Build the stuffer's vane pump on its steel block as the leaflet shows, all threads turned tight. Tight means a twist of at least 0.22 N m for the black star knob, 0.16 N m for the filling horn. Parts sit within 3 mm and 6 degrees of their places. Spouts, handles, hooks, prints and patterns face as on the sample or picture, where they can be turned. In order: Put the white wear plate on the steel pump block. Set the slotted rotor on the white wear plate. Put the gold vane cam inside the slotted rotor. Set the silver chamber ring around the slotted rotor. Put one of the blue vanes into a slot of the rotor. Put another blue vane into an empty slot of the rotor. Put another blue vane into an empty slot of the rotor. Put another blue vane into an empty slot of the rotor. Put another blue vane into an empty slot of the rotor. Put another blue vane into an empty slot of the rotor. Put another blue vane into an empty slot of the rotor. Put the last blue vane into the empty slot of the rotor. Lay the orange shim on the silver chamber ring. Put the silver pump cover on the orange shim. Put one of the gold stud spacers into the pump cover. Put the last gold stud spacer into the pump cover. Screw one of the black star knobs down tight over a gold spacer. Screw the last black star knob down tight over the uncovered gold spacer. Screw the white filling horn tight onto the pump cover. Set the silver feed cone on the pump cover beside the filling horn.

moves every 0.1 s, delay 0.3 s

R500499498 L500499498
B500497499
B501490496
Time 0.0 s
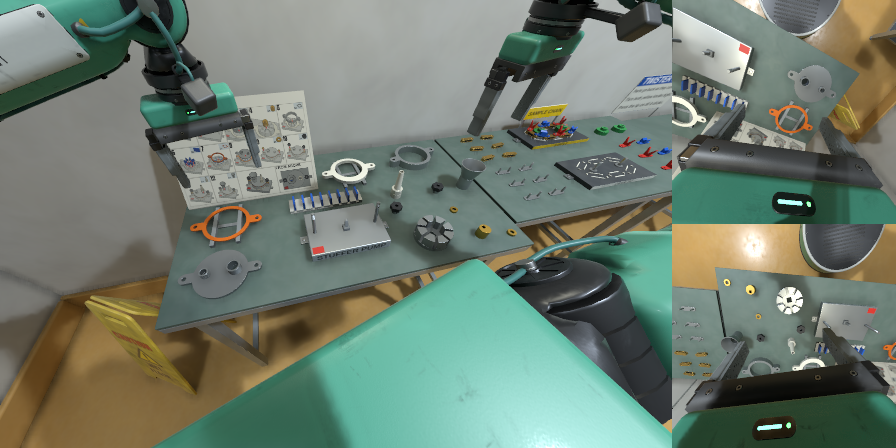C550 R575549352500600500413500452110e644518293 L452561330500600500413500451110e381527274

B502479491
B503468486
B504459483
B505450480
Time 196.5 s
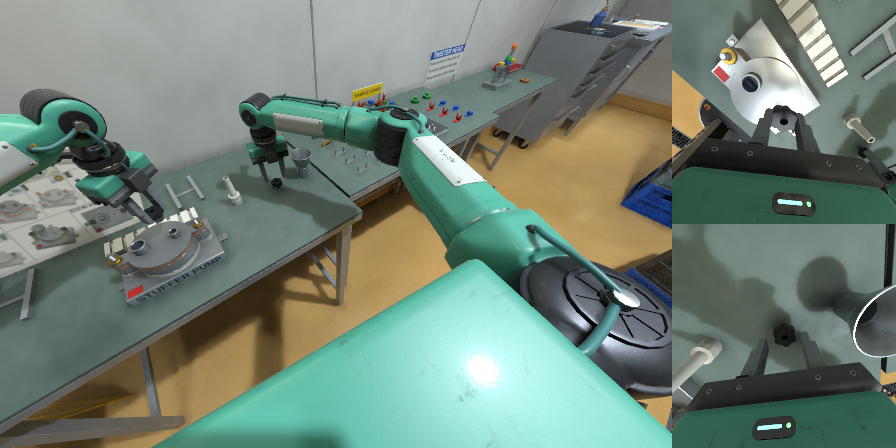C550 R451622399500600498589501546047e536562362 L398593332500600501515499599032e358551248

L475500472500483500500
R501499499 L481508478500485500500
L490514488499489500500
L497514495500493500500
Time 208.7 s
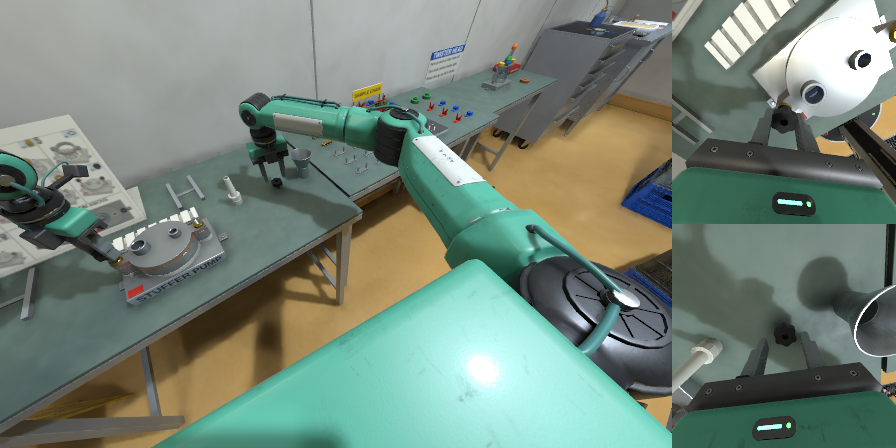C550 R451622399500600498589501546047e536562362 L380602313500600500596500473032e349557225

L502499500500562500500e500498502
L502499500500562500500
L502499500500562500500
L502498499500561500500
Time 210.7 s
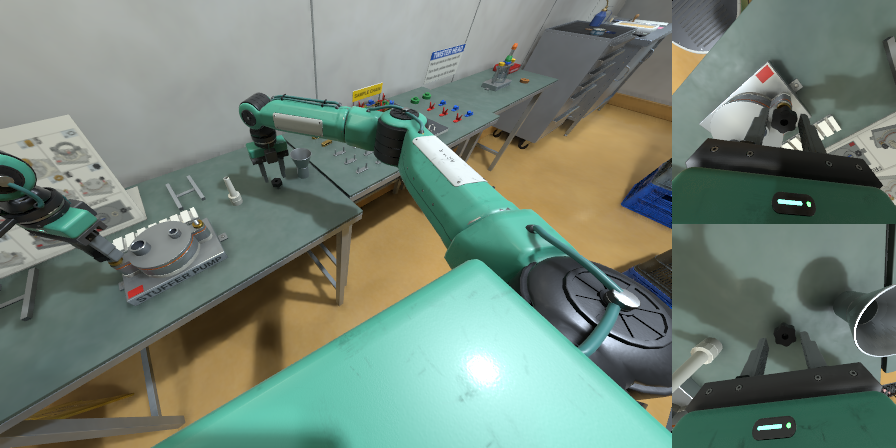C550 R451622399500600498589501546047e536562362 L380602313500600501402500518044e349558225

L502499499500473500500
L502499499500457500500e501498504
L501499499500447500500
L500499500500441500500
L501499499500439500500
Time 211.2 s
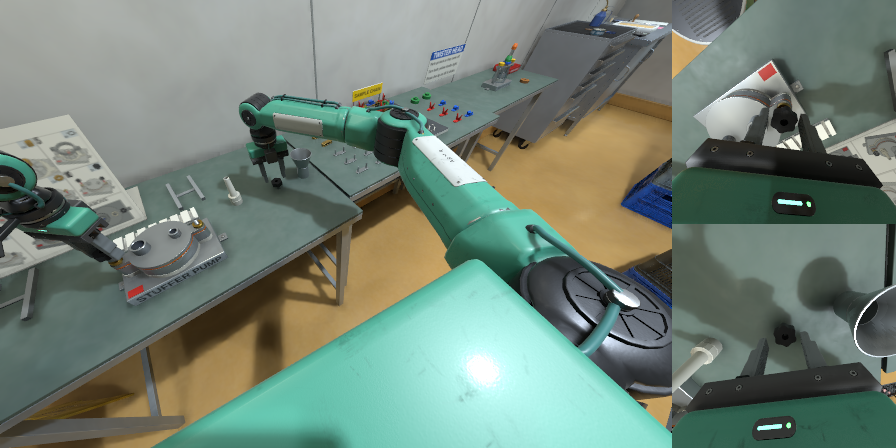C550 R451622399500600498589501546047e536562362 L380603313500600501400500501044e349558225

L501499499500438500500e501499504
L501499499500439500500
L501498500500439500500
L501499500500439500500
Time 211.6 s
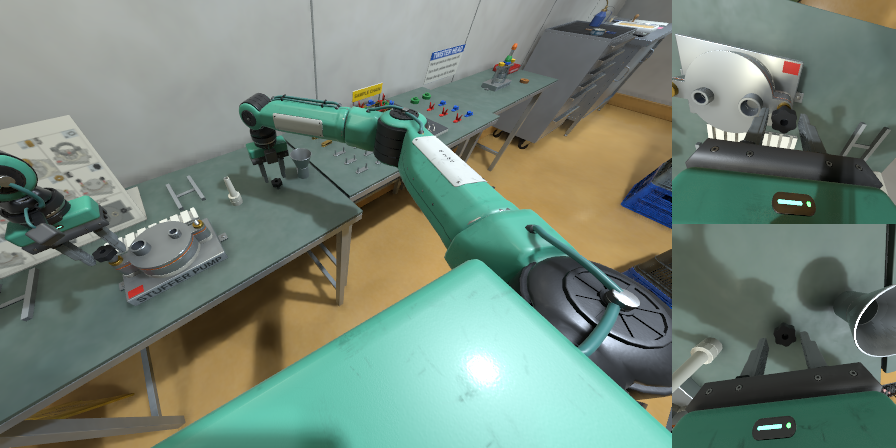C550 R451622399500600498589501546047e536562362 L380603313500600501430500429044e349558225

L501499499500439500500e500498502
L501499499500439500500
L501498499500439500500
L501499500500438500500
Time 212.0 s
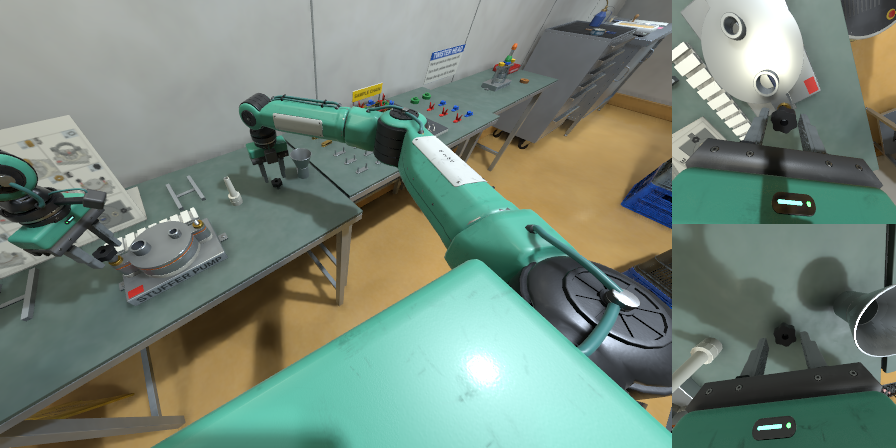C550 R451622399500600498589501546047e536562362 L380603313500600500510500401044e349558225

L501499500500438501500
L502499499500439501500e500497503
L502499499500439500500
L501498499500439500500
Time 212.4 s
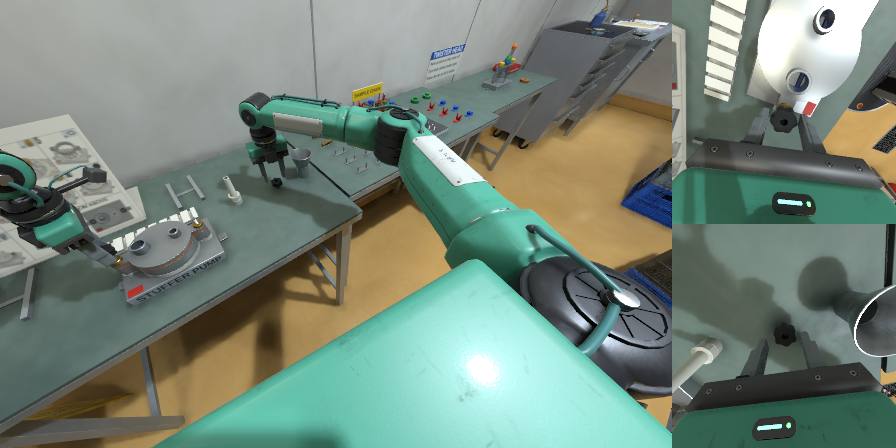C550 R451622399500600498589501546047e536562362 L380602313501600500583500444044e349557225

L501499499500439500500
L501499500500439500500
L501499500500439500500
L501499500500439501500e500498503
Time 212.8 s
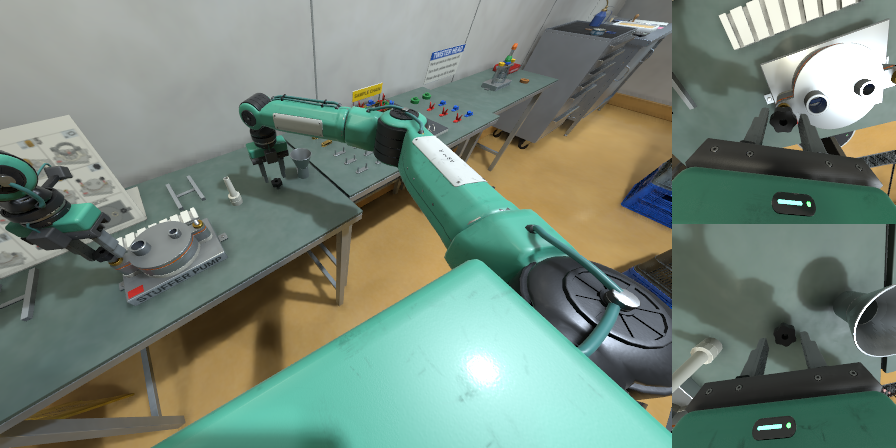C550 R451622399500600498589501546047e536562362 L380603313500600500596500528044e349556225

L501499499500438501500
L501498499500439500500
L501499499500450500500
L501499499500467500460
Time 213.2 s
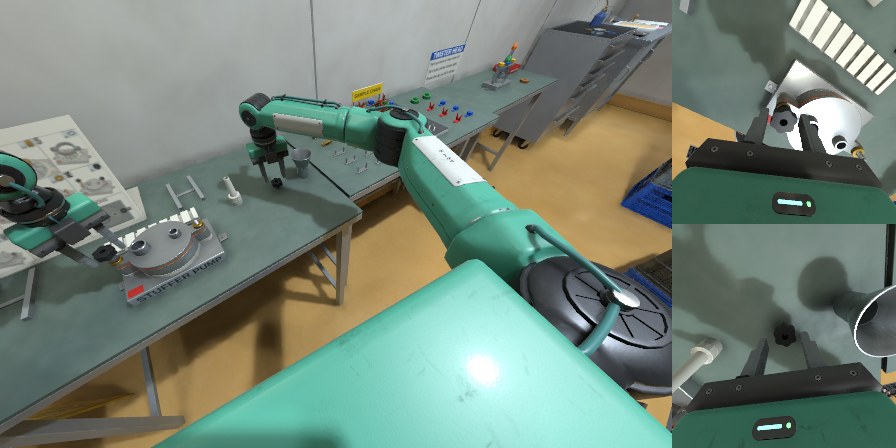C550 R451622399500600498589501546047e536562362 L380603313500600500540500591044e349557225

L501499500500483500460
L501499500500493500461
hold
L501499499500501500500
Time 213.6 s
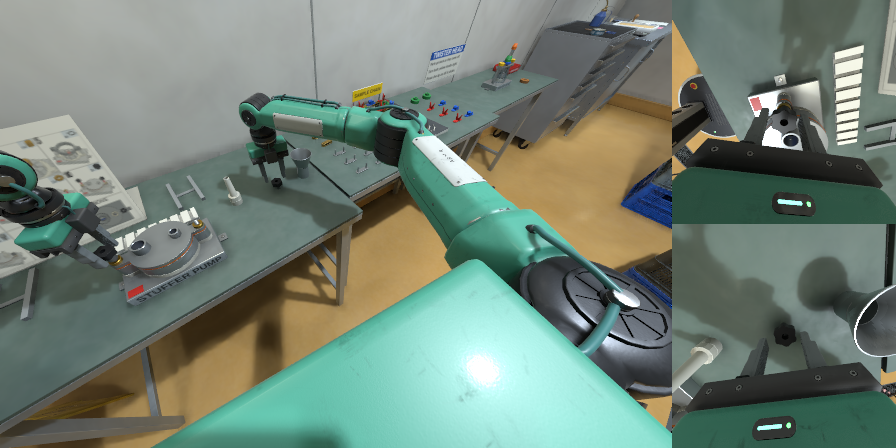C550 R451622399500600498589501546047e536562362 L380603313500600500472500596039e349557225

L501499499500511500500
L501499499500527500500e500498502
L501499499500543500500
L501499499500554500500
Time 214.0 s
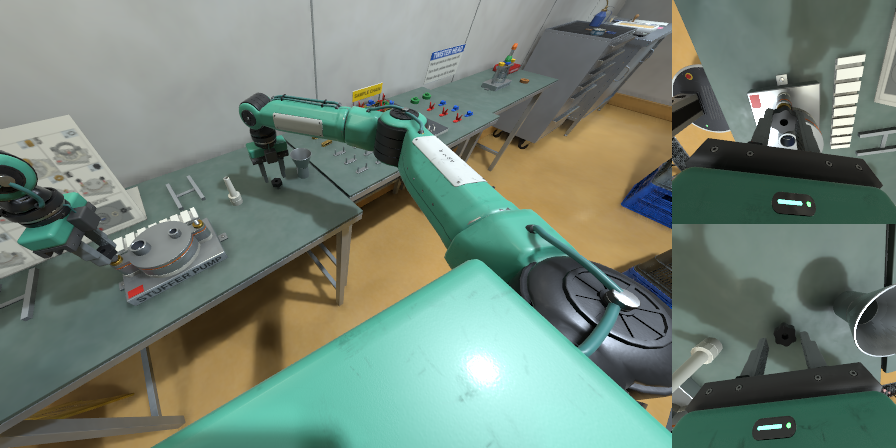C550 R451622399500600498589501546047e536562362 L380603313500600500466500594032e349557225

L501499499500559500500
L501499500500561500500
L501499500500562500500e500499502
L501499500500562500500
